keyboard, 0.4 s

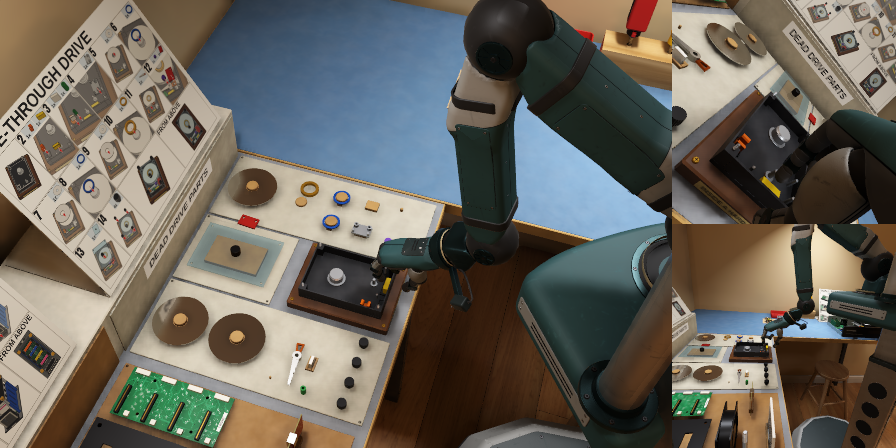R 97 1094 739, -9 98 15, -93 -14 34, 17, tips 15 24 124, 15 69 125, 7 43 74. Base. Camera 1145, 0 79 62, 100 0 0

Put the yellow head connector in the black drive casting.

> a2 r1 k1 q1 l2 x7 thumb 0 5 0 index 0 -4 0
